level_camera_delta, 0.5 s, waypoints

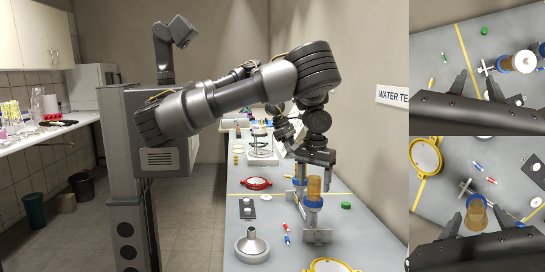R 327 371 809, 0 100 0, -67 0 74, 71. L 351 355 1082, 33 91 -23, -58 1 -81, 44. Base. Camera 541, -1 23 97, 100 6 0

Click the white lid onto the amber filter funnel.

R501427464496442491500 L426553491500570501500 B500500500
